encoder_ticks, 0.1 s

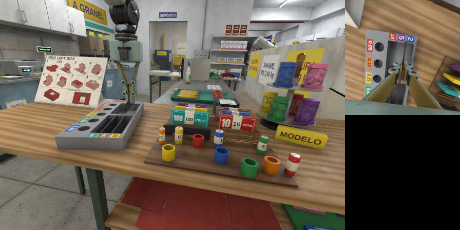R joints 11 42 95 0 43 157, 838 -154 95, 0 0 -100, 21 -98 0, 3. Torso joints 149. Camera 189 -479 275, 92 17 -34, 20 -98 4
2172,2522,3127,2051,2542,3830,3,149

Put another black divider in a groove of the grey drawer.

2172,2526,3129,2051,2536,3829,0,149
